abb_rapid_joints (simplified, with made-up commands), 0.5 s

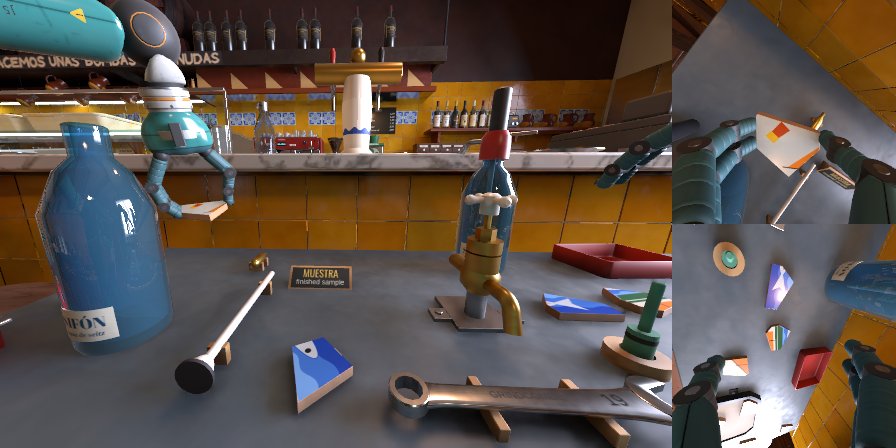R joints 32 91 10 131 76 -94 36, 441 -383 159, 41 -15 -90, 90 24 37, 126, tips 0 -75 146, 12 74 147, -12 74 147. L joints 98 72 -60 99 -97 86 -7, 586 254 138, 26 -1 -96, 53 -84 15, 65, tips 0 46 145, 12 -36 146, -12 -36 147. Torso joints 405. Base. Camera 192 2 186, 98 2 -21, 2 -100 0
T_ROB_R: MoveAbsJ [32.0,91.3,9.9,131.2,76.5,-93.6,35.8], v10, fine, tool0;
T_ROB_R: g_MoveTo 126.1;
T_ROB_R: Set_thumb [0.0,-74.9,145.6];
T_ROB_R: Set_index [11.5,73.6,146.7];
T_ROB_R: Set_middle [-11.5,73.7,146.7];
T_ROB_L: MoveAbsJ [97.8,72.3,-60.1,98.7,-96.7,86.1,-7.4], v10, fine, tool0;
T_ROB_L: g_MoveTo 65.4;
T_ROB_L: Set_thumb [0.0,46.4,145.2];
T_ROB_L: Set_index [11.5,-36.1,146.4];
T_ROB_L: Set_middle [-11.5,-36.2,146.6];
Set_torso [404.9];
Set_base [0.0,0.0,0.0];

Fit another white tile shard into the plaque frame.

T_ROB_R: MoveAbsJ [31.9,91.4,10.5,131.2,76.8,-93.7,35.8], v10, fine, tool0;
T_ROB_R: Set_middle [-11.5,73.6,146.8];
T_ROB_L: MoveAbsJ [107.6,64.7,-60.3,104.0,-94.1,89.0,-29.3], v300, fine, tool0;
T_ROB_L: g_MoveTo 50.8;
T_ROB_L: Set_thumb [0.0,36.4,144.6];
T_ROB_L: Set_index [11.5,-27.2,145.4];
T_ROB_L: Set_middle [-11.5,-27.3,145.4];
Set_torso [403.3];
Set_base [0.0,-0.1,0.0];
